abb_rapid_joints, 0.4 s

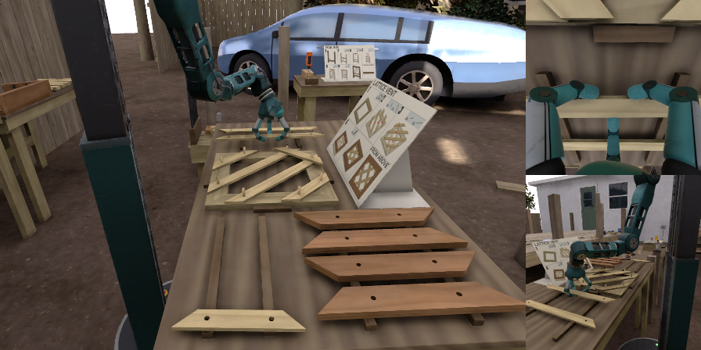R joints -39 13 81 -40 -91 -95, 418 184 881, 0 0 -100, -67 74 0, 48, tips 0 -32 139, 27 16 139, -29 17 139. Torso joints 817. Base. Camera -24 -926 1321, 31 84 -45, 94 -35 -1
MoveAbsJ [-39.2,12.9,81.5,-40.0,-91.3,-95.1], vmax, fine, tool0;
g_MoveTo 47.8;
Set_thumb [0.0,-31.8,139.0];
Set_index [27.5,15.9,138.5];
Set_middle [-28.6,16.5,138.6];
Set_torso [817.5];
Set_base [0.0,0.0,0.0];

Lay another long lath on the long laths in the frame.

MoveAbsJ [-37.8,5.4,98.5,-41.4,-107.7,-90.7], vmax, fine, tool0;
g_MoveTo 32.8;
Set_thumb [0.0,-30.3,138.5];
Set_index [24.6,14.5,137.5];
Set_middle [-23.9,13.7,136.4];
Set_base [0.2,0.0,0.0];
